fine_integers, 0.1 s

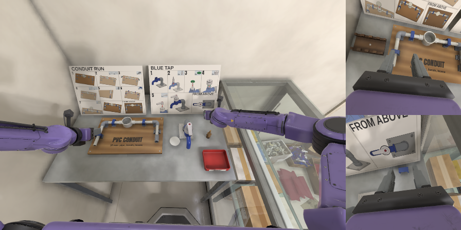R 657 -203 54, 71 0 -71, 0 -100 0, 49. L 476 398 118, 64 2 -77, 3 -100 0, 46. Base. Camera 127 2 676, 64 2 -77, 2 -100 0
65657,-20300,5384,-29011,49,-11995,4889,47566,39760,11826,-29434,-516,-10703,4604,0,0,0

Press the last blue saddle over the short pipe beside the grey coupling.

65656,-20308,5379,-29010,49,-11993,4889,47579,39715,11870,-29429,-517,-10705,4604,1,1,0
